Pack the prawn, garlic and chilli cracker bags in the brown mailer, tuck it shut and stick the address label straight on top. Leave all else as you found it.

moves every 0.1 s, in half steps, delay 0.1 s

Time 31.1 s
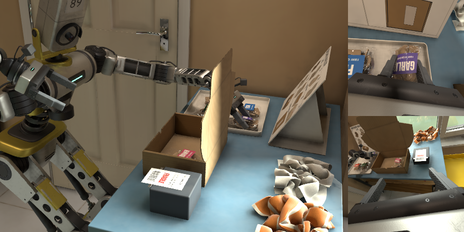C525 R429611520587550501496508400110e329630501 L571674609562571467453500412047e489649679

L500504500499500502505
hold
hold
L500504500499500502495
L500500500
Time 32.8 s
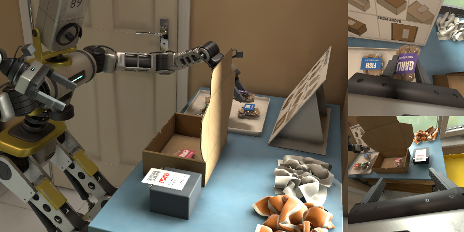C525 R429611520587550501496508400110e329630501 L566649612562572468453500412041e491639681

hold
L448490506501498504497
L395480513502496507496
L372474505504494508500
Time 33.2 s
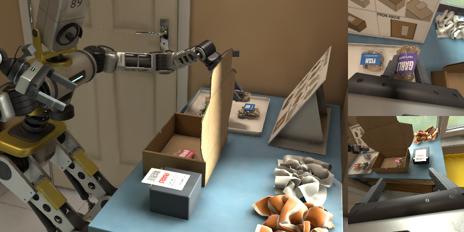C525 R429611520587550501496508400110e329630501 L555647613561573469454500411038e489639686

L378478486504494508500
L394482449504494508500
L411488417504496508500
L432494392504496508500
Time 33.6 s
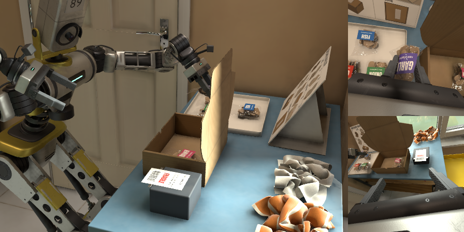C525 R429611520587550500496508400110e329630501 L533643604558577473458500409038e491636680

L447496384502496507500
L454496380503498505500
L455498378503498505500e504464388
L457504379e495458391
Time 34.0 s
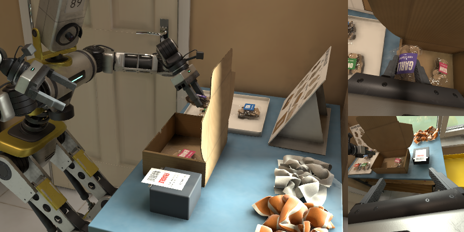C525 R429611520587550500496508400110e330630501 L523642578555580476460500408038e495631656

L461516385501498503500e486476399
L473546407501498503500e483506421
L486576432
L500596460
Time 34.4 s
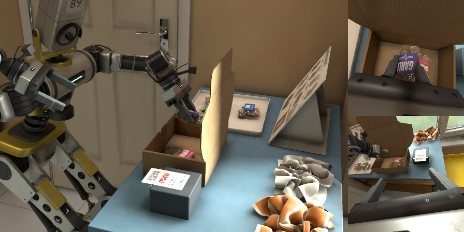C525 R429611520587550500496508400110e330630501 L517651558554581478462501408038e492631638

L507600479
L509590490
L508574496
L503542499
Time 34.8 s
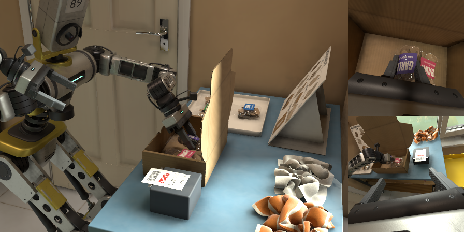C525 R429611520587550501496508400110e330630501 L518670555554581478462501408038e491640638

L500514500
L500500500500500500497
L500500500499500502508
L500500500
